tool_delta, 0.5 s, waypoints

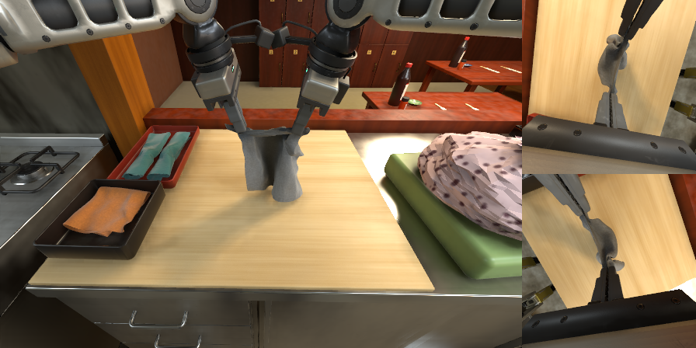R 73 206 390, -21 95 21, 23 -16 96, 2. L -42 205 398, 25 96 15, -3 17 -99, 2. Base. Head 0 40. Camera 415, 0 64 77, 100 0 0

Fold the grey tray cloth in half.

R518530479494497495501 L492471472507495501501 B500500500
